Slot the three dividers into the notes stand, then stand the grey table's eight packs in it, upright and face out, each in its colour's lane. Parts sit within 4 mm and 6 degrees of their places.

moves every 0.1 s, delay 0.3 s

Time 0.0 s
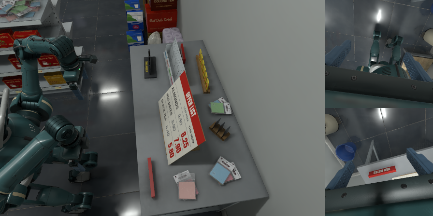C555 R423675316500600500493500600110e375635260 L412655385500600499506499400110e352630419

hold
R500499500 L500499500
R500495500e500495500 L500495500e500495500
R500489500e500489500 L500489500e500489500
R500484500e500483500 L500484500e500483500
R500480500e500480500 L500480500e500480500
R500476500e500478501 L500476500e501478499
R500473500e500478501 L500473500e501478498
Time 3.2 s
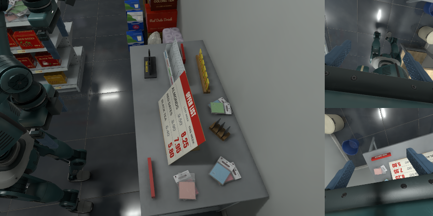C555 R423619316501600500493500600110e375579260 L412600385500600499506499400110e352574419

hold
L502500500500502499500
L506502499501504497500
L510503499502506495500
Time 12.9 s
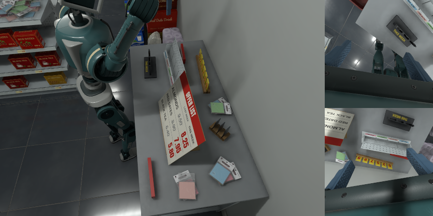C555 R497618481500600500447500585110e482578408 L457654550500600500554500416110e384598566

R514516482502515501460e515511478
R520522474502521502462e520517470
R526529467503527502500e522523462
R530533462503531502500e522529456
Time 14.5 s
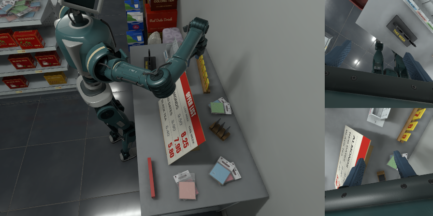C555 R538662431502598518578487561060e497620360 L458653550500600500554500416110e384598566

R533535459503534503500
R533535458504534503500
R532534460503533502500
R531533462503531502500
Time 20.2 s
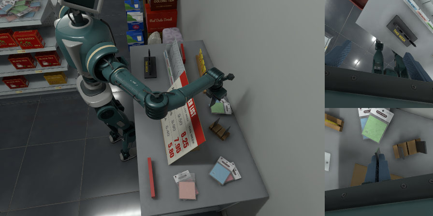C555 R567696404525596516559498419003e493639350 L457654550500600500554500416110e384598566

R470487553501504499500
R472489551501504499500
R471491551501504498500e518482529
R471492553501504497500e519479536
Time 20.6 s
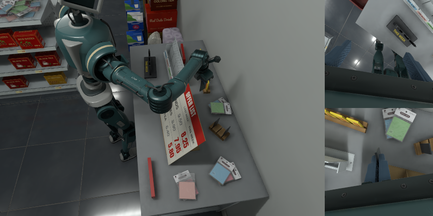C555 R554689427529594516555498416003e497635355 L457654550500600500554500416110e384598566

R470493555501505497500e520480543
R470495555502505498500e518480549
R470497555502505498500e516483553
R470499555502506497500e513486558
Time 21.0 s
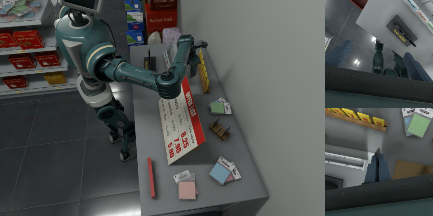C555 R542685449533593516550497413003e505627368 L457654550500600500554500416110e384598566

R470502556502506497500e510490562
R471505556502506497500e504490566
R472507555502506496500e500496567
R471511554502507496500e495500568
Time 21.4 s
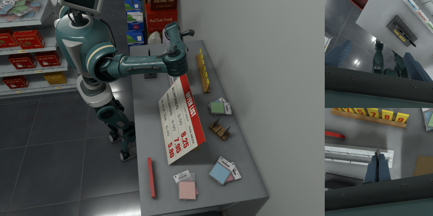C555 R529683472538591515542497410003e512620390 L457653550500600500554500416110e384598566

R472514553502507496500e490505567
R474517551502508496500e485509564
R477519545502508495500e483512556
R480519539502507495500e481514550
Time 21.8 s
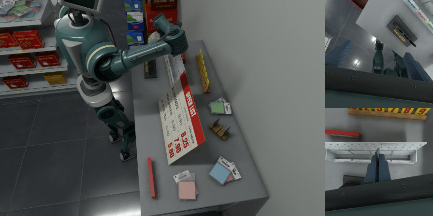C555 R517687495543589513534498406003e512618418 L457653550500600500554500416110e384598566

R484518532502506496500e482514540
R488518526502506497500
R492513518502504497500
R495508510501502498500
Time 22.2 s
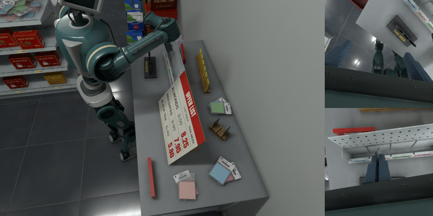C555 R507694515550586510523498403003e505623443 L457653551500600500554500416110e384598566

R498503504501501499500
hold
hold
R503501501500500503500
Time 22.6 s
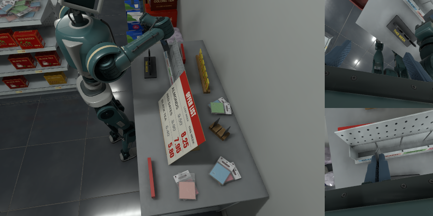C555 R503700523554584508516499401003e499627453 L457654551500600500554500416110e384598566

R506503502499500506500
R511506503499500510500
R515507504498501514500
R518508505498501516500
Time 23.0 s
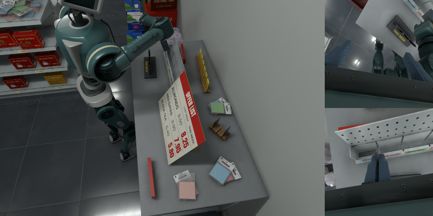C555 R503700523553584509516500401003e500628453 L457654550500600500554500416110e384598566

R517508506499500517500
R517508506499500517500
R518507506498501516500
R516507506498501515500
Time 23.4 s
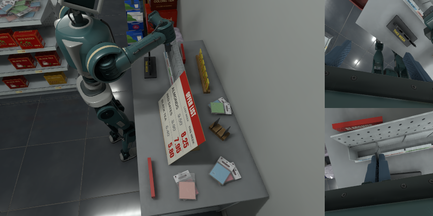C555 R509703525537593505515500401003e502633451 L457654550500600500554500416110e384598566

R514507505498500513500
R509507503499500509500
R505506501500500505500
R501506501500500502500
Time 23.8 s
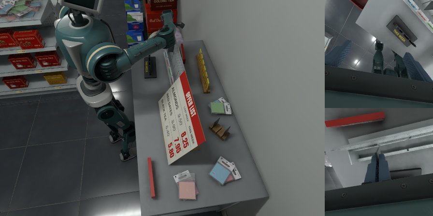C555 R516706527514599503514501401003e502640452 L457654550500600500554500416110e384598566

R500506501
R498508500
R499509500
R498508500
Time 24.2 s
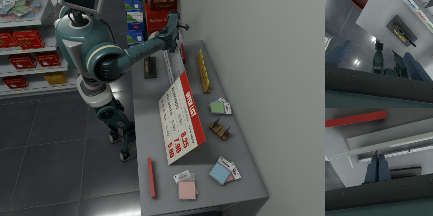C555 R519709528505600502514501401003e500644454 L457654550500600500554500416110e384598566

R499506501
hold
hold
R499500501
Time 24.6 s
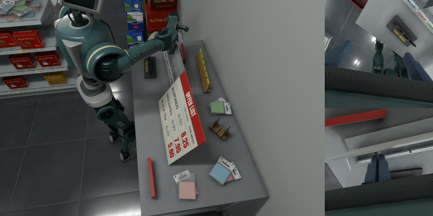C555 R518713528505600501514500401003e500645455 L457653550500600500554500416110e384598566

hold
hold
R499504501
R499509501
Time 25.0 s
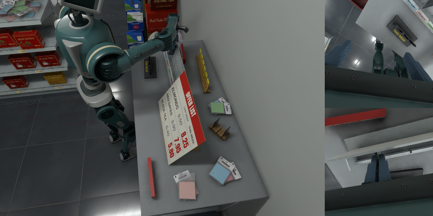C555 R518713528505600501514500401003e500646455 L457654550500600500554500416110e384598566

R498515501
R498517501
R497517501
R497515500
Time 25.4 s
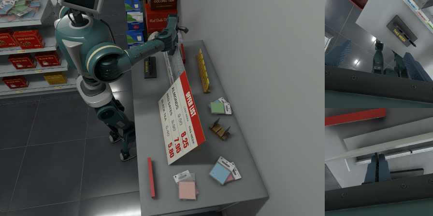C555 R518715528505600501514500401003e500647455 L457653550500600500554500416110e384598566

R496515501
R496513501
R496511501
R497508501
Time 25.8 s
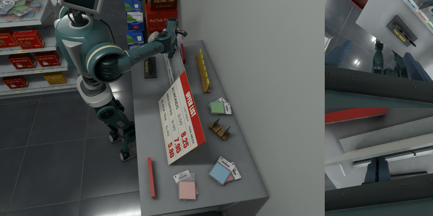C555 R517721527505600501514500401003e499650455 L457653550500600500554500416110e384598566

R498505501
hold
hold
R498505501500500501515
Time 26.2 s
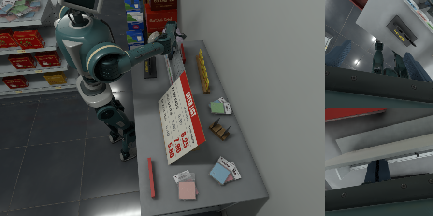C555 R516725527505600501513500401003e499652455 L457653550500600500554500416110e384598566

hold
hold
hold
R499496499
R497492499
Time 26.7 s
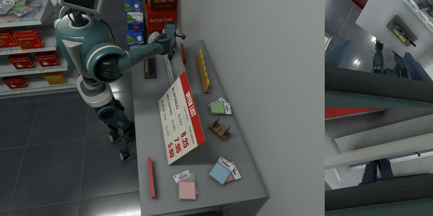C555 R515727528505600501514500401015e498653456 L457654550500600500554500416110e384598566

R495484497500501500500
R492474494500502500500
R492467485499506500504
R494464474499512500500
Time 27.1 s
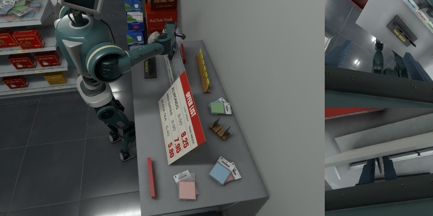C555 R515726527505600501514501401018e499652455 L457653550500600500554500416110e384598566

R500465462498519500500
R507468452497524499500
R513473445496527499500
R518478441496529500500
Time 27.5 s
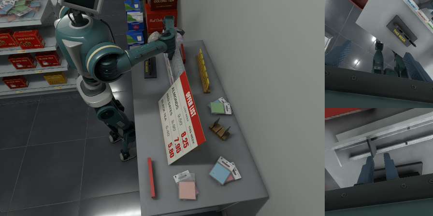C555 R512713522505600500505500400022e505643448 L457654551500600500554500416110e384598566

R523484441496530500500e512483451
R527488441496530499500
R531492442496530499500
R533497443496530499500
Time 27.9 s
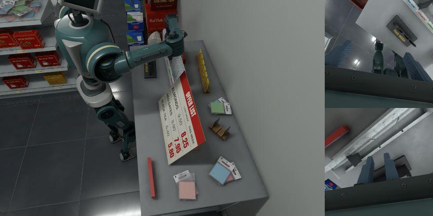C555 R515702503506600496473497404022e513634429 L457654550500600499554500416110e384598566

R535501444497529499500
R536503445497528499500
R537505446497528499500
R537508446496528499500
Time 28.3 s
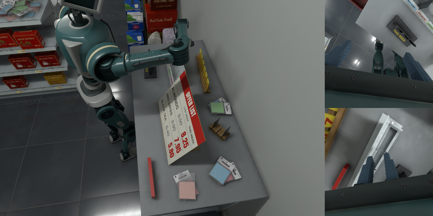C555 R529697476503599488431494428022e516630409 L457654550500600500554500416110e384598566

R537510447496528499500
R537511447497527499500e497506479
R535512447497527499500e497506482
R534512447497527499500e497505486
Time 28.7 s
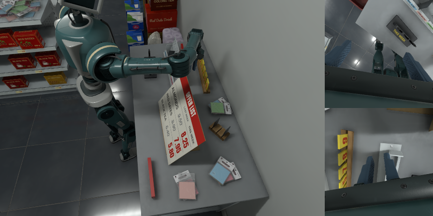C555 R544699453499599484408493461022e515632394 L457654550500600500554500416110e384598566

R532513448497528499500
R530512447497528498500
R527511446496528498500
R524510446496528498500
